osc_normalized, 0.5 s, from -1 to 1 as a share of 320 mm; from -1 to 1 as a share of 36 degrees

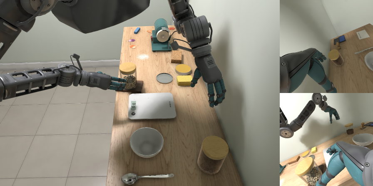R -30 0 141, -20 80 -57, 97 24 0, 96, tips 15 -10 124, 21 104 125, 4 104 125, -13 104 122. L 362 88 225, 0 0 -100, -94 35 0, 96, tips 15 9 124, 21 -104 125, 4 -104 125, -13 -104 122. Base. Camera 580 -443 721, -52 52 -67, 73 69 -3

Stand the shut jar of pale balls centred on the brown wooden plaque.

done
